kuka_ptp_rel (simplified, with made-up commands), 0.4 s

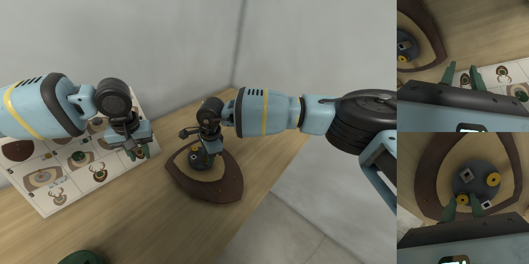R joints 117 15 -105 86 -84 77 -39, 509 -37 930, -1 0 -100, 95 32 -1, 32. L joints 119 43 -93 110 95 -89 -100, 463 187 1003, 1 0 -100, -24 97 -1, 34. Torso joints 446. Base. Head 0 42. Camera 174 0 1366, 74 0 -67, 0 -100 0

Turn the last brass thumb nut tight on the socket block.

R: PTP_REL {A1 -1.26, A2 -0.29, A3 1.36, A4 -0.48, A5 -1.62, A6 1.10, A7 -48.02}
L: PTP_REL {A1 -0.25, A2 -0.01, A3 -0.13, A4 -0.07, A5 -0.12, A6 0.16, A7 -0.07}
SET_torso({t1 1.2})
